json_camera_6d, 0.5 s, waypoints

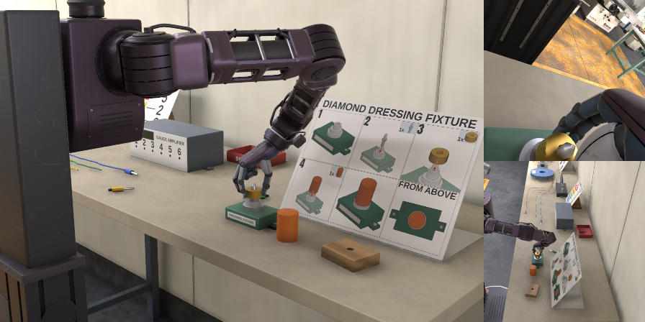R 27 70 1330, -1 97 24, -99 2 -12, 29, tips 11 18 104, 20 59 106, 5 59 105, -8 36 47, -18 35 43. Base. Camera 1322, 0 -97 -25
{"arm": {"position": [0.027, 0.070, 1.330], "rotation": [0.120, 0.240, -0.963, -0.993, 0.024, -0.117], "gripper": 0.029, "thumb": [0.011, 0.018, 0.104], "index": [0.020, 0.059, 0.106], "middle": [0.005, 0.059, 0.105], "ring": [-0.008, 0.036, 0.047], "little": [-0.018, 0.035, 0.043]}, "base": [0.000, 0.000, 0.000]}

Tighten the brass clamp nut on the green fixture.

{"arm": {"position": [0.027, 0.070, 1.329], "rotation": [-0.643, 0.188, -0.742, -0.766, -0.164, 0.622], "gripper": 0.014, "thumb": [0.015, 0.037, 0.100], "index": [0.019, 0.051, 0.104], "middle": [0.005, 0.052, 0.103], "ring": [-0.008, 0.036, 0.047], "little": [-0.018, 0.035, 0.043]}, "base": [0.000, 0.000, 0.000]}
